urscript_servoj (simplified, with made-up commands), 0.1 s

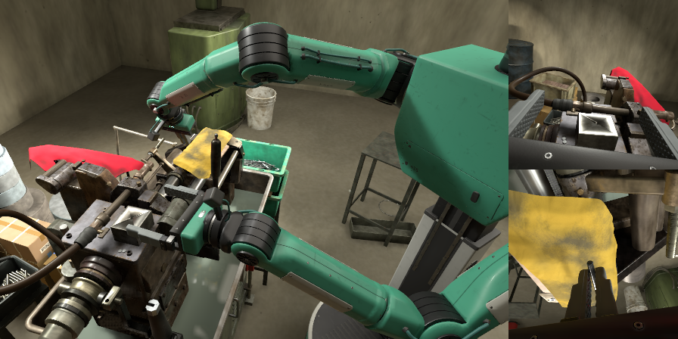R joints 107 4 128 77 31 55 -90, 533 -640 1108, -33 -27 -90, 65 -76 -1, 6. L joints 46 -7 -39 77 -142 28 -11, 748 -211 1253, 63 -78 -3, -78 -63 0, 110. Torso joints 824. Camera 821 262 1695, -42 -67 -61, -86 51 4
right: servoj([1.8647, 0.0719, 2.2351, 1.3458, 0.5347, 0.9528, -1.5741])
right: rq_move(240)
left: servoj([0.7976, -0.1239, -0.6854, 1.3393, -2.4866, 0.4831, -0.1957])
left: rq_move(0)
set_torso([0.824])

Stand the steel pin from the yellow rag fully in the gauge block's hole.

right: servoj([1.8583, 0.0740, 2.2375, 1.3411, 0.5366, 0.9508, -1.5718])
right: rq_move(239)
left: servoj([0.7827, -0.1152, -0.7017, 1.3231, -2.4694, 0.4486, -0.2132])
set_torso([0.839])
